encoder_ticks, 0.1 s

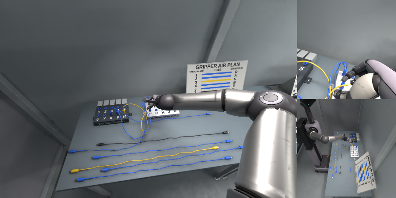R joints 114 40 48 106 50 33 -61, 574 -58 166, 12 48 -87, 96 -27 -2, 11, tips 13 23 104, 13 56 106, 5 37 62, -8 34 55. Torso joints 824. Base. Camera 131 -11 678, 69 -7 -72, -11 -99 0
3345,2505,2591,3248,2621,2422,1357,11,13,23,104,13,56,106,5,37,62,-8,34,55,824,0,0,2048

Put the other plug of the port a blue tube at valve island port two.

3346,2561,2605,3350,2549,2441,1405,11,13,23,104,13,56,106,5,37,62,-8,34,55,823,0,0,2048
